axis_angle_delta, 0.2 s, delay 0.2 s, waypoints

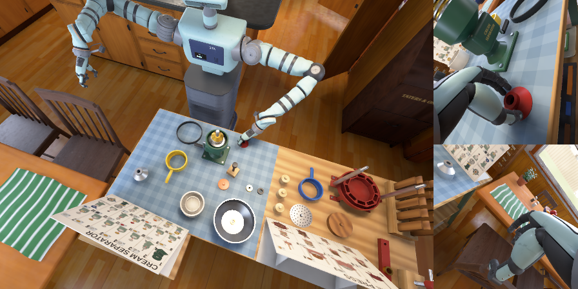R 502 -442 280, 0 0 -100, 100 0 0, 38, tips 13 5 96, 12 74 97, 5 37 62. L 411 330 21, -1 0 -100, -77 64 0, 39, tips 13 -13 105, 20 -65 105, 5 -65 105. Base. Camera 966 328 970, -45 -13 -88, -33 94 3

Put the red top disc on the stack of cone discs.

right position: 0.0 0.0 0.0; gripper: 3.8; thumb: 0.1 0.1 -0.1; index: 0.0 0.0 -0.1; middle: 0.0 0.0 -0.1
left position: 0.0 0.0 -0.1; rotation: -0.78 0.60 -0.19 0.3; gripper: 2.8; thumb: 0.0 -0.6 0.0; index: 0.0 0.6 0.0; middle: 0.0 0.6 0.0
base: 0.0 0.1 0.0
